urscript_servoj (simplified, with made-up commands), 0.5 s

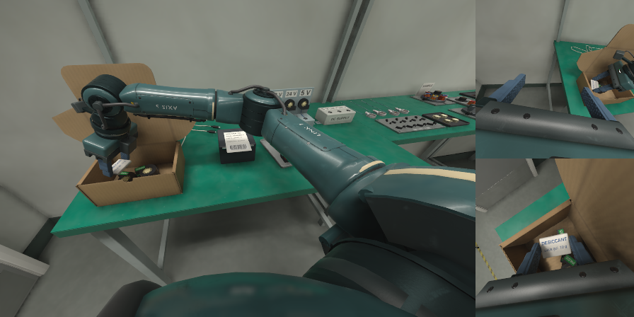R joints 92 8 -82 74 -97 75 16, 551 78 73, 27 32 -91, 78 -63 1, 56. L joints 83 77 -58 99 -76 57 -12, 545 341 232, 72 -48 -50, -56 -83 -1, 110. Torso joints 251. Base. Head -31 40. Camera 102 -43 369, 66 -39 -65, -51 -86 0
right: servoj([1.6049, 0.1389, -1.4354, 1.2989, -1.6988, 1.3058, 0.2801])
right: rq_move(126)
left: servoj([1.4547, 1.3401, -1.0113, 1.7342, -1.3260, 0.9893, -0.2164])
left: rq_move(0)
set_torso([0.251])
set_base([0.000, 0.000, 0.0000])
set_head([-0.5355, 0.7045])

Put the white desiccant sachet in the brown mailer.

right: servoj([1.5423, 0.1487, -1.4743, 1.3188, -1.7479, 1.2449, 0.2935])
right: rq_move(96)
set_base([0.000, 0.000, -0.0001])
set_head([-0.5342, 0.7042])
